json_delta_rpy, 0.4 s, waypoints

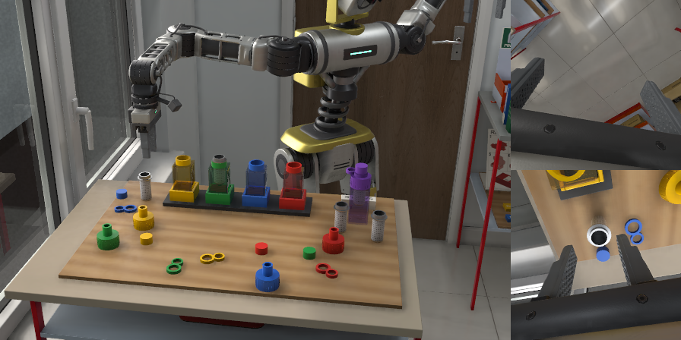R 67 -637 158, 0 0 -100, 81 -59 0, 47. L 277 293 455, 0 0 -100, 0 100 0, 110. Base. Camera 1627 -1169 847, -80 43 -42, 48 88 0

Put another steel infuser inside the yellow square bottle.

{"right": {"position": {"x": -9.2, "y": -14.9, "z": -22.8}, "rotation": {"roll": -0.3, "pitch": 0.1, "yaw": 0.2}}, "left": {"position": {"x": 0.2, "y": 0.2, "z": -0.2}}}
